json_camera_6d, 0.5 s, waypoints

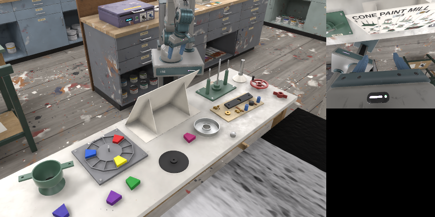R 67 -293 1456, -17 68 72, -77 37 -52, 74. Base. Camera 952, 0 -82 -58
{"arm": {"position": [0.067, -0.293, 1.456], "rotation": [0.619, 0.639, -0.457, -0.768, 0.368, -0.525], "gripper": 0.074}, "base": [0.000, 0.000, 0.000]}

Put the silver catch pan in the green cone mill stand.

{"arm": {"position": [0.111, -0.258, 1.415], "rotation": [0.797, 0.585, -0.148, -0.496, 0.496, -0.712], "gripper": 0.066}, "base": [0.000, 0.000, 0.000]}
